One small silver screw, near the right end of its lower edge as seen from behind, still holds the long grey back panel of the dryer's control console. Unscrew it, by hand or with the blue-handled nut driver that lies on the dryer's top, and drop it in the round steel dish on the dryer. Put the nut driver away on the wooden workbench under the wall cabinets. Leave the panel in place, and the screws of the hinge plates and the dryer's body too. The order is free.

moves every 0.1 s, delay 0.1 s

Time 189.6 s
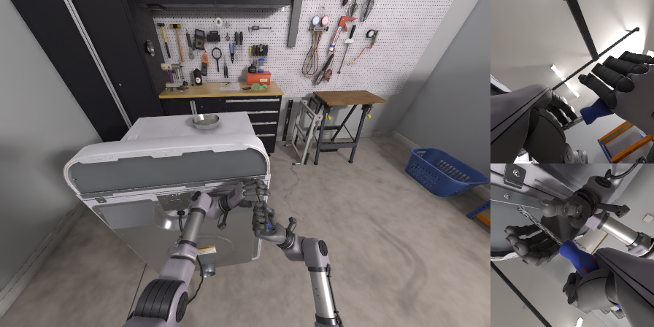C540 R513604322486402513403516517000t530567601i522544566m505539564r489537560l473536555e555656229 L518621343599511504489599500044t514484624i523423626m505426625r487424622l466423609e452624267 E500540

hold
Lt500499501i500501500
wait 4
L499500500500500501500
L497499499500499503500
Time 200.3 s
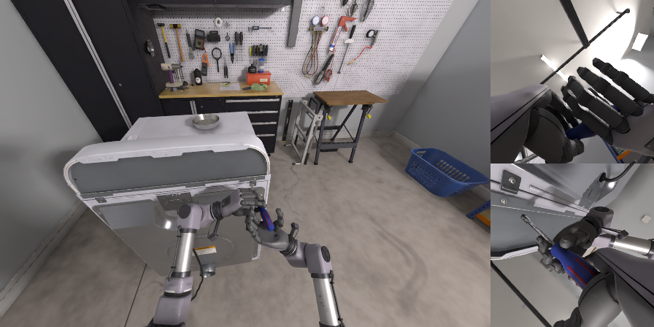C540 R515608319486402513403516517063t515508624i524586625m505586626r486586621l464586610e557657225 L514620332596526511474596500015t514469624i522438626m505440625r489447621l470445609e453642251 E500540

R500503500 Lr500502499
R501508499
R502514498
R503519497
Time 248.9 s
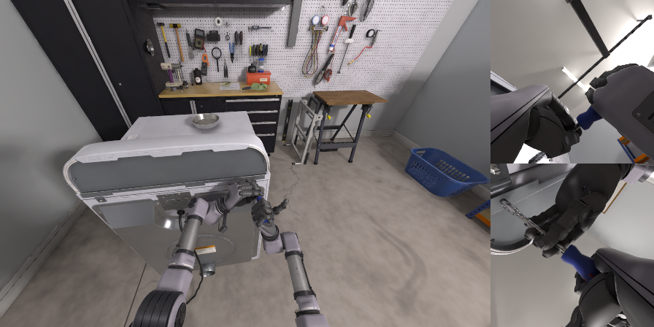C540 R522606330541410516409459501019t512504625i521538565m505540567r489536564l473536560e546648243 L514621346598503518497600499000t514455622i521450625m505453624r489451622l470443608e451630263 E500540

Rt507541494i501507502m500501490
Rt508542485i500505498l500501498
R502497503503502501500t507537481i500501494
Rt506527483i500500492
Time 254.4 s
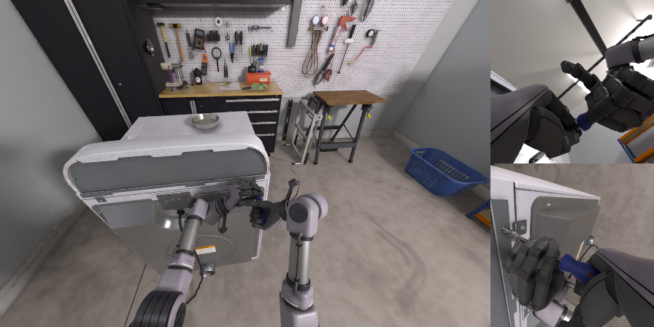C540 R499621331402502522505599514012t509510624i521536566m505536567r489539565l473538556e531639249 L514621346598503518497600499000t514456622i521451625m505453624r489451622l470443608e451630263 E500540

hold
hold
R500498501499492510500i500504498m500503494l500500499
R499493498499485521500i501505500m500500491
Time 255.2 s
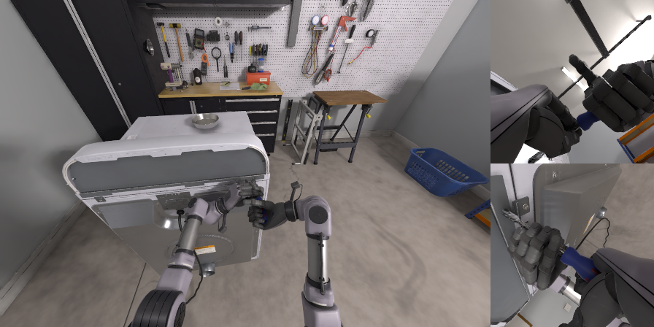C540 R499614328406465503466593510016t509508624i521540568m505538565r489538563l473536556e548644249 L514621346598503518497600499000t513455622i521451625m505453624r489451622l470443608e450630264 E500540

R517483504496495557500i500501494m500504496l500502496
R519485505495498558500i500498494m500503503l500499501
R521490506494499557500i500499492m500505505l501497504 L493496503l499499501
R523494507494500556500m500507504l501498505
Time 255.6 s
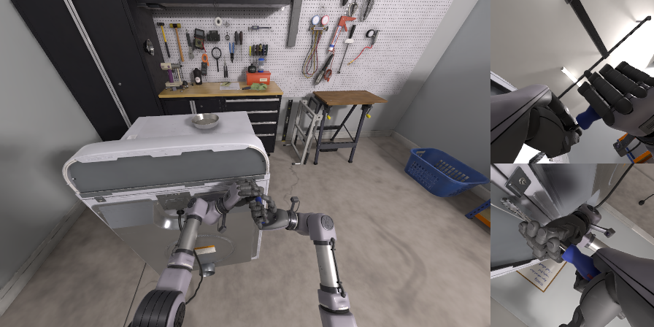C540 R508605328455411503411545501018t509508624i522543569m505538562r489537561l473538552e558648243 L514621346598503518497600499000t514455622i521451625m505453624r489451622l470442608e450630264 E500540

R524499507495501557500i500500492m500507502l500499505
R523501506495502554500i500500491m500505498l500500502 Ll500502500
R516501505498502535500m500502494l500501499
R508500504500502514500i500501492m500500491l500501496 Li498523487l500502499
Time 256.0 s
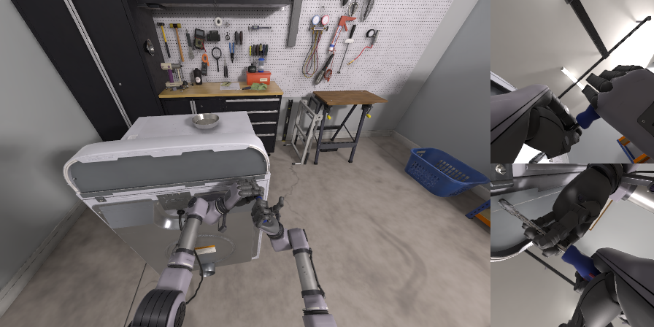C540 R520605330529406514405470499019t509508624i521540566m505544570r489536561l473535558e549648243 L514621346598503518497600499000t514455622i521450625m505453624r489451622l470441609e451629264 E500540

Li498522488l500502500
Ri500504499l500501497 Ll500501500
Rt500498500i500505500m500496493r500502497l500501496
Rt502514500i501505500r500503496l500502496 Ll500501500
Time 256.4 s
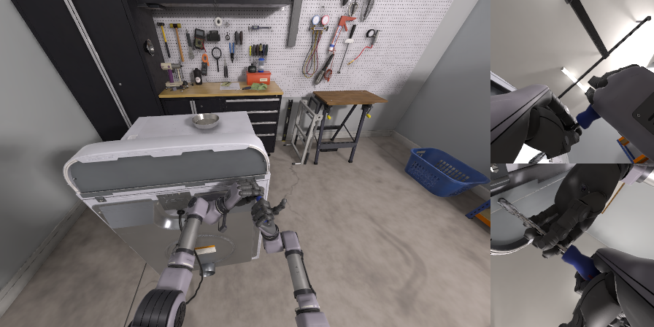C540 R522606330540410515409460499019t509508624i521540565m505544570r489536561l473536555e546647244 L514621346598503518497600499000t514455622i521450625m505453624r489451622l470444609e451629264 E500540

Rt505530500m500497492r500503495
Rt507537496i500503495m500500491r500503494l500501500 Ll500501500
Rt508538490i500501493m500502491r500502493l500500502 Ll500502500
Rt509538482i500501492m500503494r500502493l500499504
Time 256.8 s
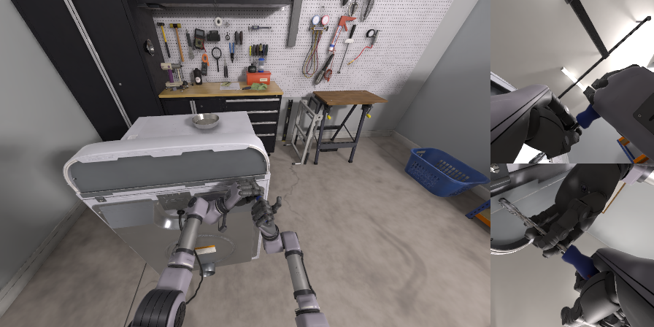C540 R522606330541410515409459500000t513534624i522542567m505538563r489537561l473537552e546648243 L514620346598503518497600499000t514455622i521450625m505453624r489451622l470445609e451629264 E500540

Rt508532480i500501492m500505499r500502493l500499505
Rt506524480i500501492m500507502 Ll500502499
Rt506522481m500508503r500503495l500500501
Rt506521481m500508503r500504496l500501497
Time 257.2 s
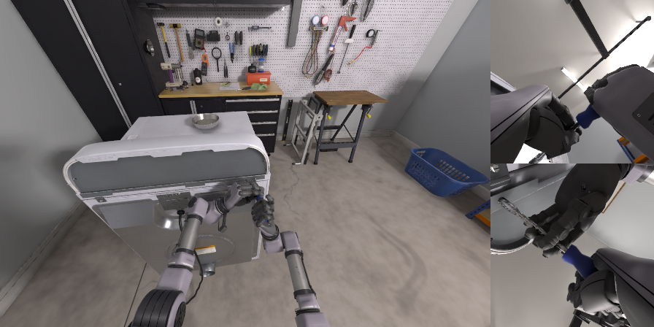C540 R522606330540410515409459500000t519561612i522541565m505538562r489536559l473536558e546647243 L514620346598503518497600500000t514455622i521450625m505453624r489451622l470446609e451629264 E500540

Rt505520481m500508503r500504497l500501494 Ll499500500
Li498523487l499500500
Rt505519482i500500498m500499496r500502499l500500499 Ll499500500
R501497502503503498500i500500496m500498493r500503497
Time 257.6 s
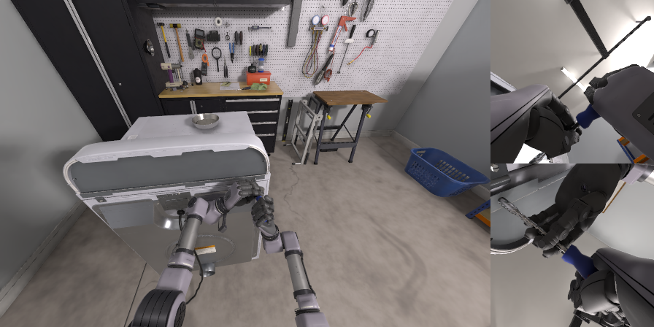C540 R522606330541410515409459500000t520564608i522541565m505541567r489536560l473536553e546647243 L514620346598503518497600500000t514455622i521450625m505453624r489451622l470445609e451629264 E500540

R496494497514506486500t505519483i500501494m500499492r500504496l500500503 Ll499500500
R490492492526507471500t505519483i500501493m500501491r500503495l500500503
R484493491526505458500i500501493m500502492l500500503 Li498522488l500501500
R481495494521502451500t505519482r500502493l500500501 Ll500501500
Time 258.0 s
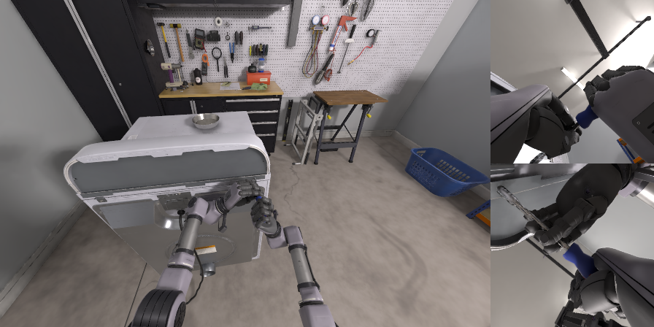C540 R519605327523403499403477498000t520564607i522541565m505538564r489537562l473536556e550644248 L514621346598503518497600499000t514455622i521450625m505453624r489451622l470445609e451629264 E500540

R480499496517501448500
R479503497515501446500
R479509497514501444500t505520481i500503498m500505503r500503497l500501496 Ll500501500
R481513498514501444500i500504497m500507504l500501494
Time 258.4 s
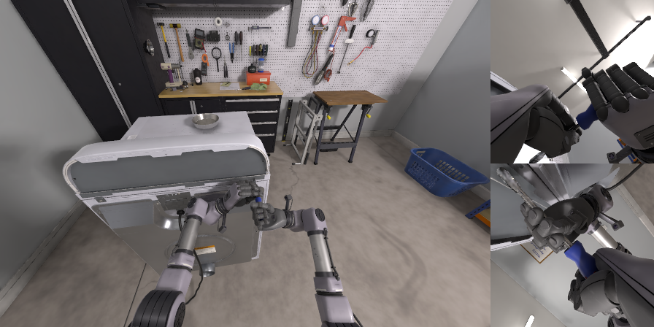C540 R507606324456413479411545497000t520563607i521540565m505535559r489534559l473536557e558642251 L514621346598503518497600500000t514455622i521450625m505453624r489451622l470445609e450630263 E500540

R485517499514501443500r500506500l500502493
R488518501514501446500t505520481i500503495m500508504r499506501 Ll500502500
R493511501511501464500
R495504502507500484500i500502494m500508504r500504497l500499501 Li498520489r500505497l500504499
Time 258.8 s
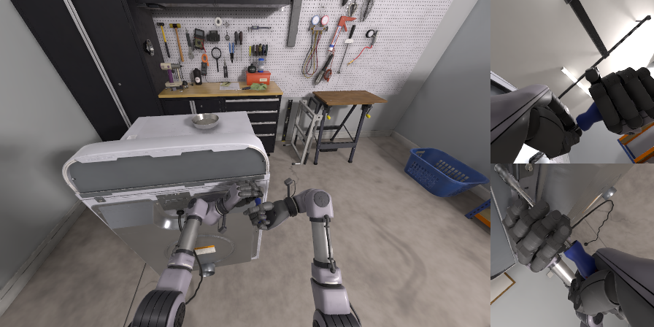C540 R500616323410468471465593505000t520564606i521540564m505536561r489535563l473538551e552637257 L514622346598503518497600500000t513456622i521451624m505453624r489452622l470444609e450630263 E500540

Ll500504499
Li498521488r500506497
Rt499503501i500502498m500504500r500502493l500499504
Rt491472515i500502497m500506500r500501491l500499507
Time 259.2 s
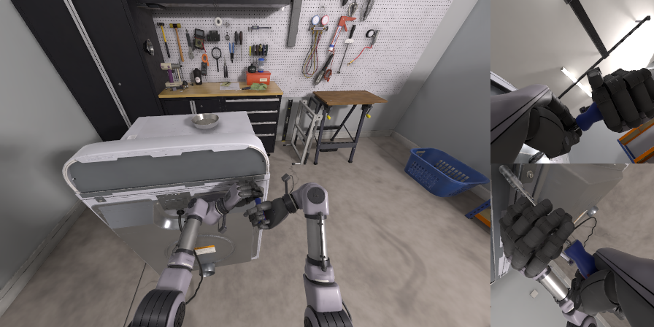C540 R499617323406480472477597508000t520565605i522541564m505537563r489536564l473537552e548636258 L514622346598503518497600500000t513456622i521451624m505453624r489452621l470445610e450629264 E500540

Rt490469515i500503496m500507502r500501491l500500508
Rt490466512i500503496m500508503r500501491l500501505
Rt493468505m500508503r500502491l500502500 Ll500503499
Rt495475502i500504498m500508503r500502491l500501494
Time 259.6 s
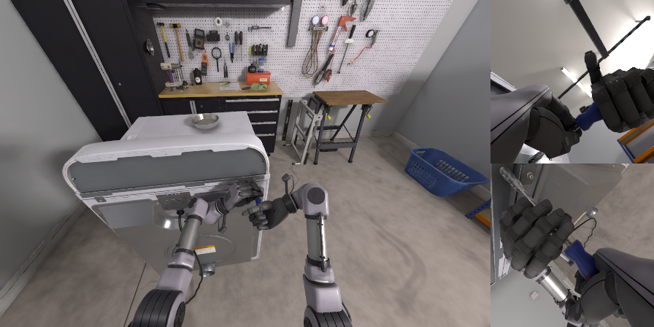C540 R499618323406481473478597508000t510534622i521539564m505537566r489534562l473536560e548636258 L514621346598503518497600500000t513456622i521451624m505453624r489452622l470445610e450629264 E500540

Rt497484500i500505499l500501492 Ll500503499
Ri501505500m500507501r500502493l500501493 Ll500503499
Ri501506500m500505499l500501493
Ll500502499
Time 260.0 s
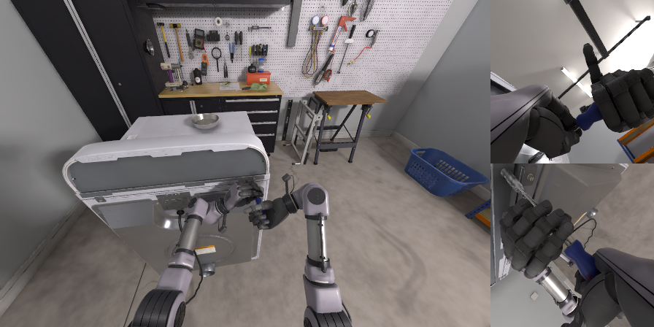C540 R499617323405481473478597509014t505509624i521539565m505538568r489533561l473537553e548636257 L514621346598503518497600500000t513456622i521451624m505453624r489452622l470445609e450629264 E500540

hold
Ri500504497m500503495r500505499l500499507
Rm500502494 Ll500501500
R497499502502498501500m500502493r500505499l500499508 Ll500501500
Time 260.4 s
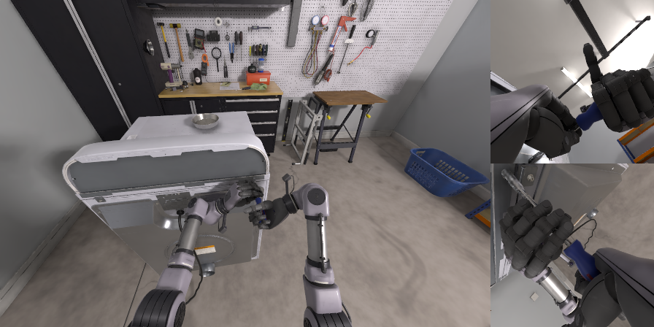C540 R499617323405482474478597509015t505509624i521540565m505537567r489533562l473537551e548636257 L514621346598503518497600500000t513456622i521451624m505453624r489452622l470445609e450629264 E500540

R499497507500507506500l500500507
R500493511497515514500m500504496r500504497l500500503 Ll500502499
R505487512493514531500m500505499r500503496l500500497
R512482511491510548500i500503497m500505501r500503495l500500493
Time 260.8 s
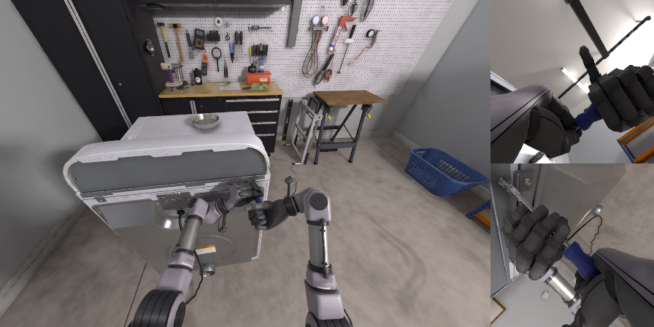C540 R499616325405472485470595508015t505509624i521540566m505537563r489535562l473536561e549640254 L514621346598503518497600500000t513455622i521451624m505453624r489452622l470444609e451629264 E500540

R519481509491504557500i500502495m500507501r500503495l500501492 Ll499500500
R523484508492501558500i500502494m500507501r500503495l500501493
R525488508493501561500i500501492l500502494 Ll499499500
R525493508494501560500i500500491m500503496r500503495l500501497
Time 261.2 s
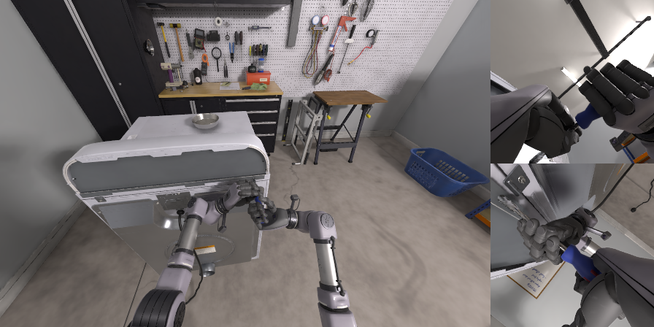C540 R507606328449414502414551500018t505508624i522541567m505541568r489535560l473537552e558648244 L514621346598503518497600500000t513455622i521451625m505453624r489452622l470445609e450629264 E500540

R527499508493501562500m500501491r500504496l500499502
R526502508494501557500
R518502506497502538500 Li498523487
R509501504500503516500i500503496m500499495r500505499l500500506
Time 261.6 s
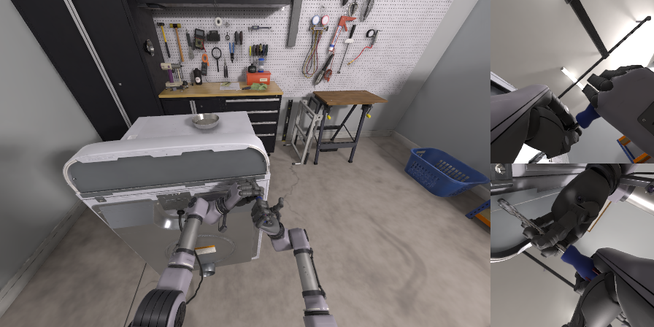C540 R520605330528405514404472499017t505509624i521540566m505541567r489535559l473536551e549648243 L514621346598503518497600499000t514454622i521450625m505453624r489452622l470444609e451629264 E500540

Rm500499493r500505500l500500507 Li498522488
Rm500500491r500505500l500501507
R502498504t500499500i500501494m500501491
Rt503514500i500500491m500503495r500504497l500501498
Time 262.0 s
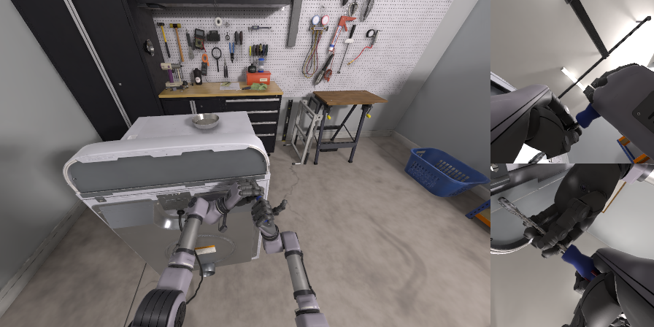C540 R522606330541410515409459500016t505509624i521541568m505538563r489537561l473536559e546648243 L514621346598503518497600499000t514454622i521450625m505453624r489452622l470444609e451629264 E500540

Rt506530500m500505499r500503495l500501493
Rt507536496m500507502r500502494l500501492
Rt508537490i500501491m500508503r500502493l500501493
Rt510537482i500501491m500508503r500502493l500500494
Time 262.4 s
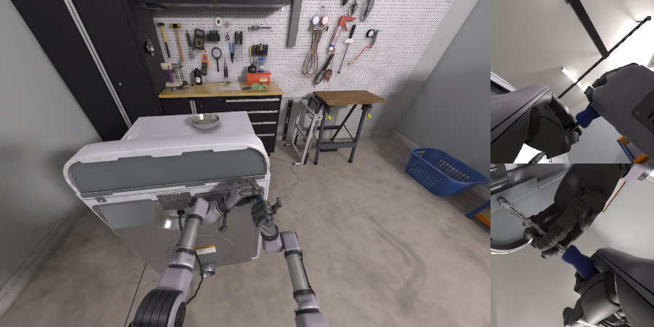C540 R522606330541410515409458499000t510535623i521540566m505538562r489536560l473537554e546647243 L514621346598503518497600499000t514454622i521450625m505453624r489452622l470444609e451629264 E500540

Rt509532479m500508503l500499497
Rt508525480m500508503r500503495l500498501
Rt507522480m500508503r500504497l500498506
Rt507521481r500505498l500499508
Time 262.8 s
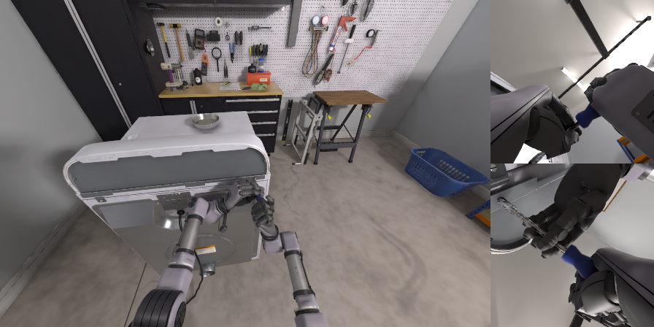C540 R522606330542411516409458500000t517561611i521540565m505539564r489536558l473536550e546648243 L514620346598503518497600499000t514454622i521450625m505453624r489452622l470444609e451629264 E500540

Rt507521481i500501492m500507502r500505499l500500507
hold
Rt507520481i500502498m500501498r500501499l500502495
R501498502503503496500i500502497m500501496r500502497l500501492
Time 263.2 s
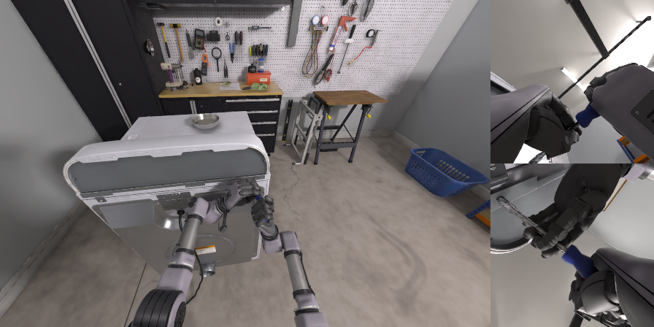C540 R522605330542411515410457499000t518563608i522541565m505539565r489537560l473535559e546647243 L514620346598503518497600499000t514454622i521450625m505453624r489452622l470444609e451629264 E500540

R495495497515506482500i500503496m500502495r500503496l500501492
R488492491527508468500i500502495m500503495r500503495l500502494
R487493492526506462500t506519482i500502494l500501497
R487493495520503463500i500502493r500502493l500500501
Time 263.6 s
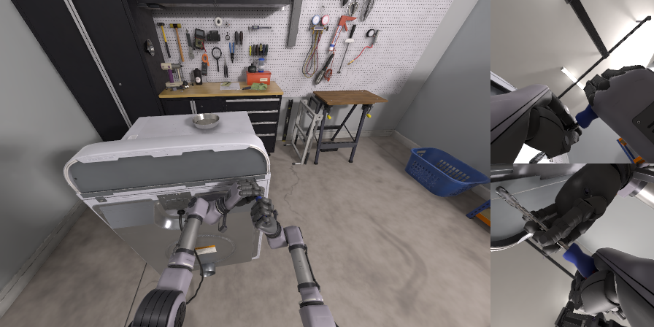C540 R518605327522402499402478498000t519564607i522541564m505539564r489537561l473537551e550645248 L514621346598503518497600499000t514454622i521450625m505453624r489452622l470444609e451629264 E500540

R487495497515502464500
R486498498513502463500
R487501499513502462500t506521481i500504498m500507502r500504498l500499505
R487503499512503461500m500508504r500505499l500499508
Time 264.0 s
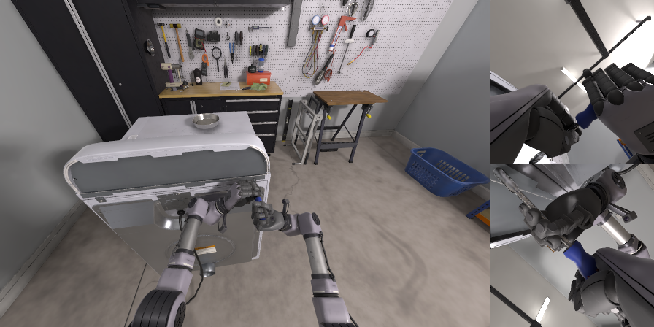C540 R510605324475405483403526496000t519563607i521539564m505535562r489534560l473537552e557643250 L514621346598503518497600499000t514454622i521450625m505453624r489452622l470444609e451630264 E500540

R488505500512503461500m500508504r500505500l500500508
R488507500512502461500m500508503
R487510500511501463500i500504498m500508504r500503495l500501498
R488512500510501463500i500504497r500502493l500500492
